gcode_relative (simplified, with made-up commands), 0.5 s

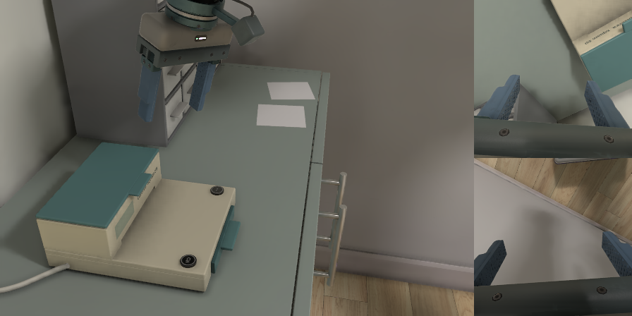R 359 -239 941, 0 0 -100, 0 100 0, 110. L 347 804 922, 13 21 -97, -39 91 14, 74. Camera -207 929 1190, 79 -31 -53, -36 -93 1

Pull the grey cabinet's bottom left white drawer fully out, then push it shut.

T2 G91 G1 X41.0 Y-55.2 Z-34.8 A6.7 B-14.6 C12.4 S74.0
